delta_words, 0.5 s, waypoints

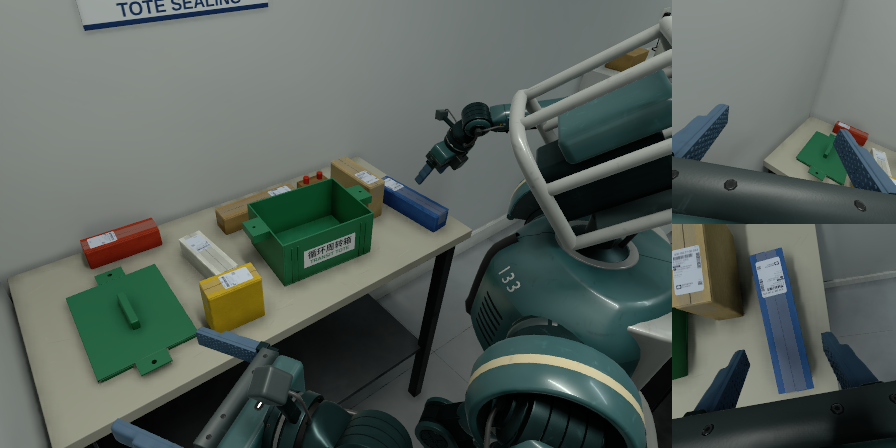R 265 617 1046, -30 89 35, 75 0 66, 76. L -152 405 273, -92 7 39, 39 4 92, 110. Base. Camera 763, 2 60 80, 100 -3 0

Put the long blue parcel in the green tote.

R left 24 down 59 away 23 ccw 1 L right 0 B500500500
